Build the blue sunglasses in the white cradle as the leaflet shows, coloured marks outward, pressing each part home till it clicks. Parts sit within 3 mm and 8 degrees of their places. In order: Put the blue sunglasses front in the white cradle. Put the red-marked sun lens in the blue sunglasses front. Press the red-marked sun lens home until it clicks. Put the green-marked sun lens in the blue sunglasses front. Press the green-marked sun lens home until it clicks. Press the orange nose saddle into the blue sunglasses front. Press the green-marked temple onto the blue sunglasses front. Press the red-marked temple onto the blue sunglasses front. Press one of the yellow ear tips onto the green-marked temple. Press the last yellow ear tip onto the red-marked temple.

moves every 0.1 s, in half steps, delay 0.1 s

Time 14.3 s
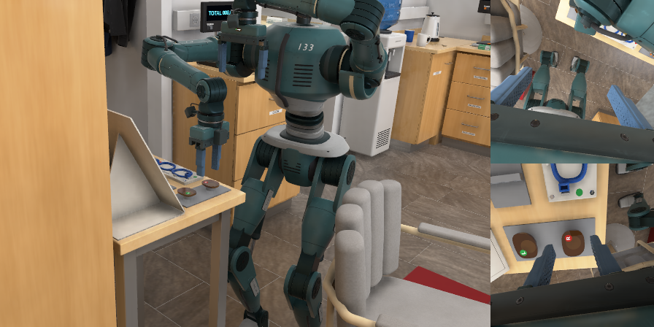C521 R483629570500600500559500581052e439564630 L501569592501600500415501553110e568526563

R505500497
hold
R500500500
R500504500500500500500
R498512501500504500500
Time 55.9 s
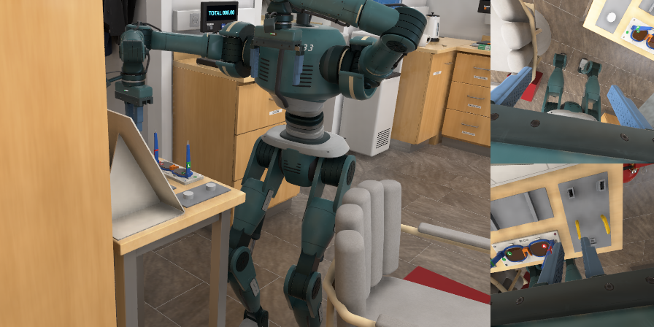C521 R426617607500600500424500566026e416560681 L522569579501600500415501553110e591531556

R494548502
R500522500
R500506500
hold
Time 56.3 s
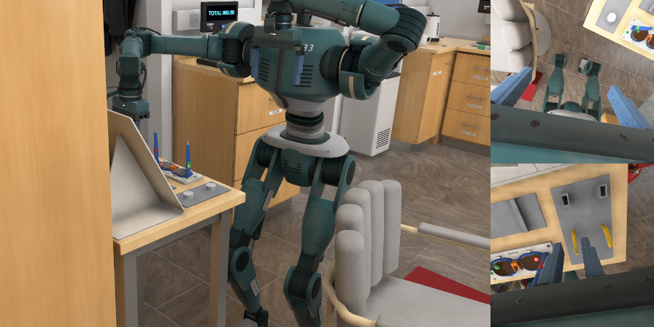C521 R424625607500600500424500566026e416564681 L522569579501600500415501553110e591531556

hold
R499514503e501496497
R499528503
R499542503
R499548503
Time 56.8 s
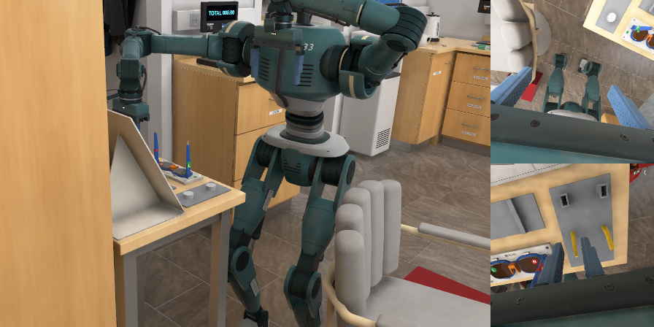C521 R424628607500600500424500566026e416564681 L522569579501600500415501553110e591530556

R498542501
R500530500
R500516500
hold
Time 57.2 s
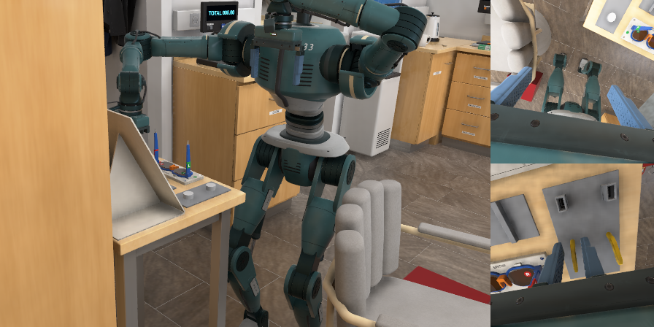C521 R424636607500600500425500566026e416567681 L522569579501600500415501553110e591530556

R500500500501500502500
R500500500501500502474
hold
hold
